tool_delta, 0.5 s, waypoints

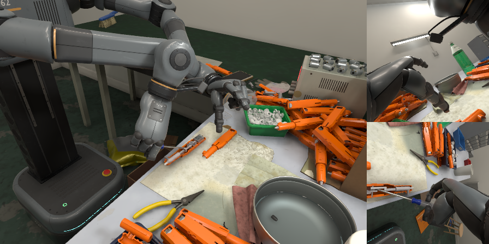R -85 391 452, -42 87 26, -5 27 -96, 0, tips 17 33 108, 25 56 109, 6 45 64, -14 43 56. L 135 339 505, 28 53 -80, -32 84 45, 73, tips 33 14 121, 30 -110 121, 6 -40 65, -13 -38 59. Camera 1192, 1 57 82, 100 -2 0

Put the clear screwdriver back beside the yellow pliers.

R498492503503502507499t503512495i499485489m500500500r500499500 L500500500501498500501t500500500i500500500m500500500r500501501
